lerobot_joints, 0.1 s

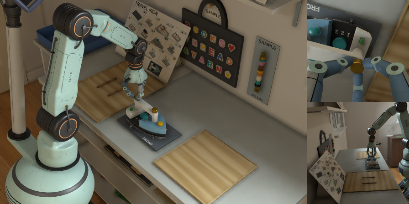R joints -5 3 121 -1 47 -68, 359 31 137, 0 0 -100, 27 96 0, 20, tips 0 -18 146, 12 11 146, -18 11 147. Torso joints 245. Base. Camera -560 -1107 1261, 52 58 -62, 75 -66 0
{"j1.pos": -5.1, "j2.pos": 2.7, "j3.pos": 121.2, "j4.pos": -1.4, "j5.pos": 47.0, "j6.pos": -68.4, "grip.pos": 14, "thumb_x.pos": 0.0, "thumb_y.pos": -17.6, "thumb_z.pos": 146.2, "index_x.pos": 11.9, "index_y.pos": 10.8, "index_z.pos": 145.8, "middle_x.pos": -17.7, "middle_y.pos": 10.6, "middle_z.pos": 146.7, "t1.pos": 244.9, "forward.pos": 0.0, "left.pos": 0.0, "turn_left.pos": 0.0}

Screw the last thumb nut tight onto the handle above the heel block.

{"j1.pos": -5.0, "j2.pos": 2.2, "j3.pos": 121.2, "j4.pos": -1.5, "j5.pos": 47.5, "j6.pos": -68.2, "grip.pos": 18, "thumb_x.pos": 0.0, "thumb_y.pos": -21.6, "thumb_z.pos": 146.2, "index_x.pos": 14.3, "index_y.pos": 12.3, "index_z.pos": 145.7, "middle_x.pos": -21.8, "middle_y.pos": 11.1, "middle_z.pos": 146.7, "t1.pos": 244.9, "forward.pos": -0.1, "left.pos": 0.0, "turn_left.pos": 0.0}
